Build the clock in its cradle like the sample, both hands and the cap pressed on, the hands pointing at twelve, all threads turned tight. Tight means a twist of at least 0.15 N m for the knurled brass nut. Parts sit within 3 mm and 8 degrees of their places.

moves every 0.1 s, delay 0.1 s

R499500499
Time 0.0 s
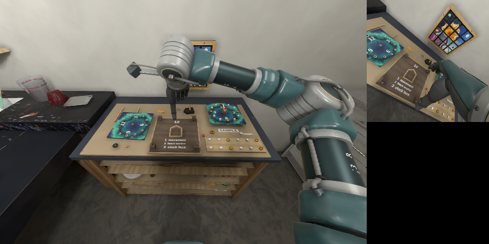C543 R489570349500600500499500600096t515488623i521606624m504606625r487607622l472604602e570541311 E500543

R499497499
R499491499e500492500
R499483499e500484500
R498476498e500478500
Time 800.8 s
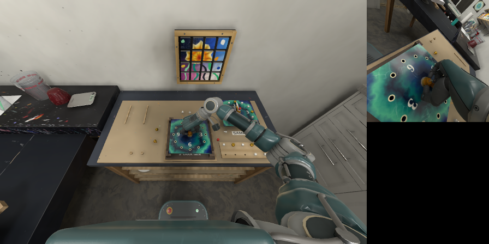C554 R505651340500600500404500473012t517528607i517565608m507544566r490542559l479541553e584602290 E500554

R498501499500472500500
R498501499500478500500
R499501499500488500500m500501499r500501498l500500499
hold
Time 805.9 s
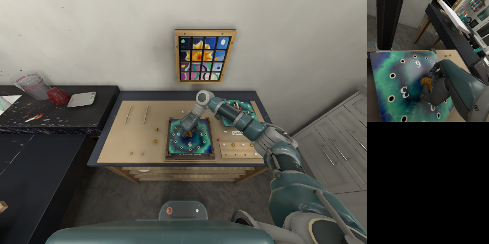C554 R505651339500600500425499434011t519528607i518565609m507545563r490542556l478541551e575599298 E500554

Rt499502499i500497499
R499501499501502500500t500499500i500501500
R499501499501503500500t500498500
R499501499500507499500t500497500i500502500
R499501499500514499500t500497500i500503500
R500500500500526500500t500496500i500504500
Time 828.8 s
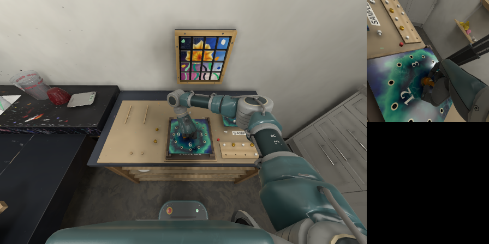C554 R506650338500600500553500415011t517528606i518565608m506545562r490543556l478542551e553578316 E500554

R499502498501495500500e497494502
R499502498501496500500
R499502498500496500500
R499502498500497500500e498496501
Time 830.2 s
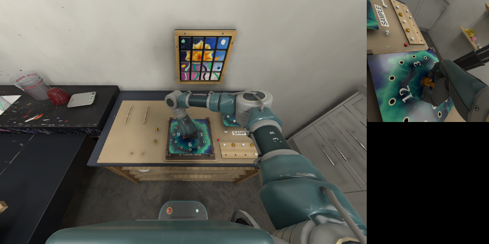C554 R506651338500600500564500423014t517526607i518567608m506545562r490543556l478542551e552574317 E500554

R499499498500481500500t499499500
R499500499500481500500m500499504r500499502l500499501
R499499499500481500500m500499505
R500499499500481500500t501501500m500500506r500498506l501498505
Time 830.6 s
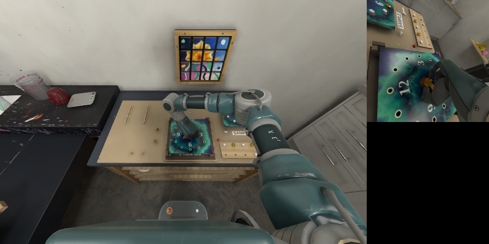C554 R506651338500600500582500443015t516525607i518568608m506544566r490542558l478541552e551573318 E500554

R500499499501482500500m500500506r500499505e498492502
R500500499501489500500m500500506r500500503
Rr500500502l500500502
Ri500500499r500500502l500500502
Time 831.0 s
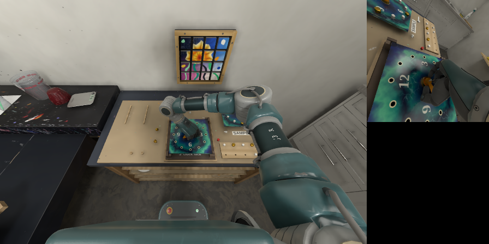C554 R506650338500600500590500457015t517526607i518568608m506544573r490541563l478539557e551571318 E500554

R499499499m500500501r500500502
Rr500500502l500500502
Rr500500502
hold
R499500499500502499500
R499500499499506499500
R499499499499511500500l501500500
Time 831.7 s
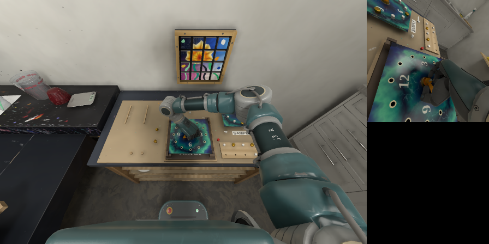C554 R506650338500600500590500456014t517526607i518568607m506544574r490541566l478539559e550571318 E500554

R499498500500516500500
R499497500500520500500
R499497500500521500500
R499497500500521499500
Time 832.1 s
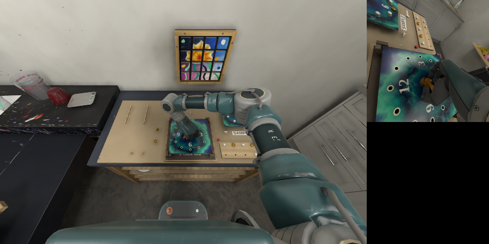C554 R506650338500600499576500435014t517526607i518568607m506544574r490541566l479539559e551573318 E500554

R499496500500520499500
R499496500500518500500e504501499
R499497500500516500500e504499499
R499498500500512500500
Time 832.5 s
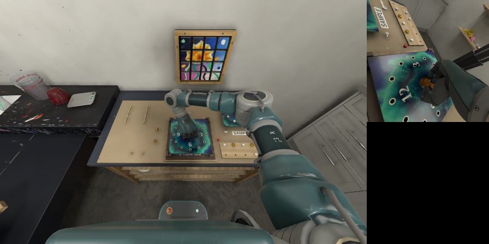C554 R506648338501600499558499419014t517526607i518568607m506544574r490541566l479539559e552574317 E500554

R499499499500508500500
R499500499501504500500
hold
R499500499500500500500
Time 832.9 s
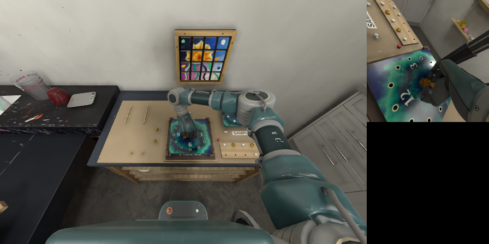C554 R506648339501600500547499412014t517526607i518568607m506544574r490541566l479539559e553574317 E500554

hold
hold
hold
R500499498t500505500i500495500
hold
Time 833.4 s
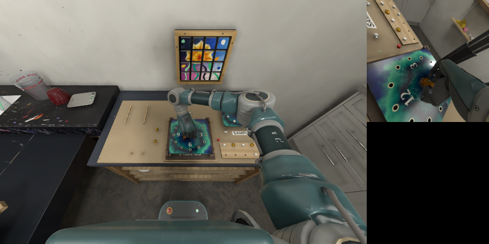C554 R506648339500600500547499412013t517527607i518567607m506544574r490541566l479539559e554574317 E500554

R500499498i500495501
Ri500495500
Rt500501500i501495500
Rt500502500i501495500
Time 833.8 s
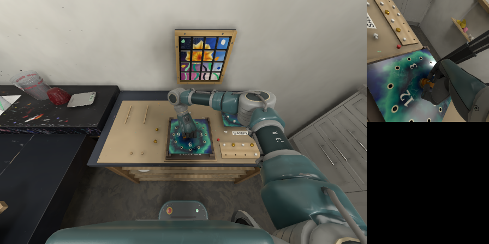C554 R506648338500600500547499412005t517531607i518560608m506544574r490541566l479539559e554574317 E500554

Rt500503500i500499500
R499500499t500500499i500499499
Rt501502498i501496497m500500499r500500499l500500499
Rm500500497r500500497l500500498
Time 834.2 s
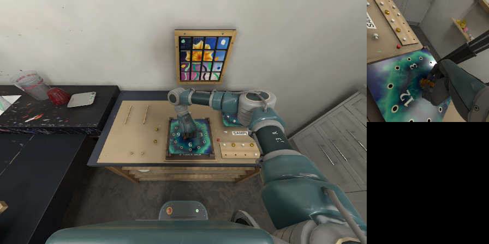C554 R506648338500600500547499412004t517532606i518559608m506544574r490541566l479539559e554574317 E500554

Rt501503499l500500497
Rt500504498i500495498m500500497r500500497
Ri501494498m500500497r500500497l500500498
Rt500505498m500500497r500500497l501501498
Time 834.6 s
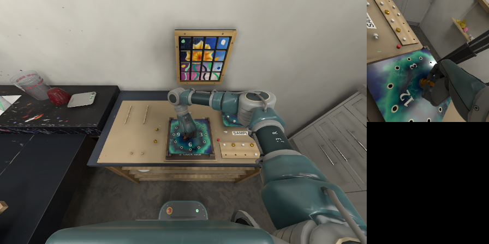C554 R506648338500600500547499412004t518533606i518559608m507544570r490540562l479539556e554574317 E500554

Rt500506497i501493497m500500497r500500497l501501498
R499500499
Ri501492496m500500497r500501497l500500498
R499499499
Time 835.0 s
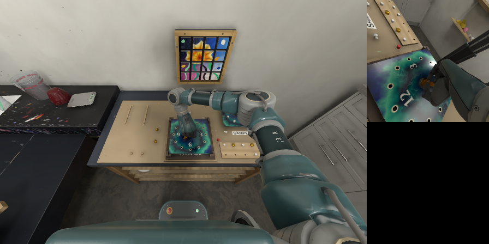C554 R506648338500600500547499412003t518533607i518559608m507544567r490541559l479540554e554574317 E500554

R499498499m500500497l500501498
hold
R499497499m500501498r499501499l500501499
hold
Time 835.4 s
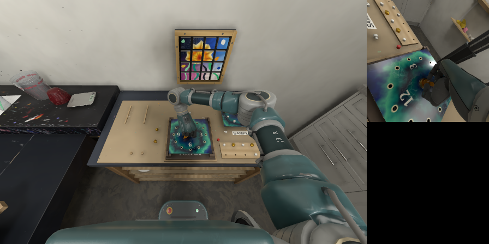C554 R506647338500600500547499412004t518533607i518559608m507544563r490542557l479541552e554574317 E500554

R499497499
hold
hold
hold
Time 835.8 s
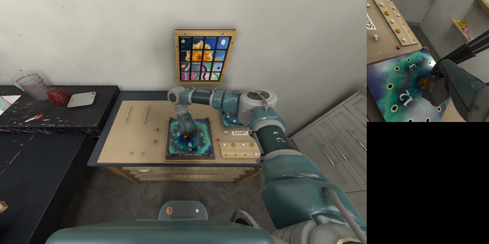C554 R506647338500600500547499412004t518533607i518559608m507545563r490542557l478542551e554574317 E500554

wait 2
R499501499r500501499
R499502499
R500502499
R500502499
hold
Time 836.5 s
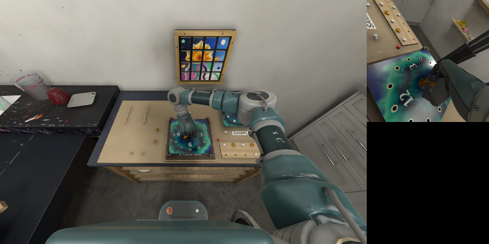C554 R506648338500600500547499412004t518533607i518559608m507545563r490543556l478542551e554574317 E500554

R499501499
hold
hold
Rt500505497i501494497
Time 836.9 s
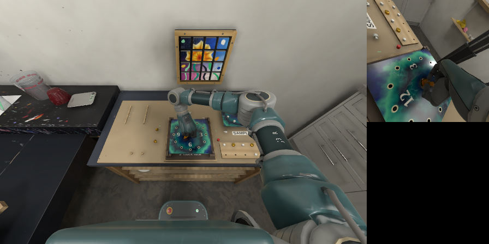C554 R506648338500600500547499412004t518533607i518559608m507545563r490543556l478542551e554574317 E500554

Rt500502499i500498499
Rt500499500i500501500
Rt500498500
Rt500497500i500502500
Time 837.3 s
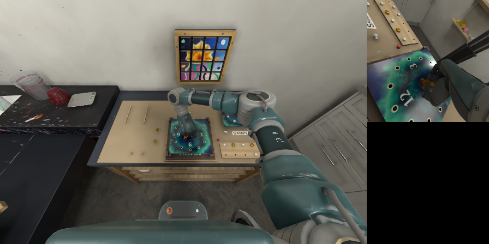C554 R506648338500600500547499412005t518532607i518559608m507545563r490543556l478542551e554574317 E500554

Rt500497500i500503500
Rt500497500i499505500m500500502r500499501l500499501
Rt500499500m500499506r500497503l500499504
Rm500498507r500498506l500499503
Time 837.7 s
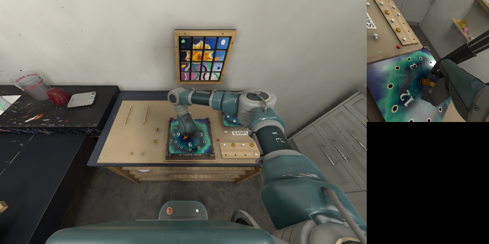C554 R506648338500600500547499412011t518528607i518564608m507544565r490541557l478541553e554574317 E500554

Rm500499507l501499506
Rm500500505r500500503l501499504
R499500499m500501504r500500502l501499503
Rr500500502
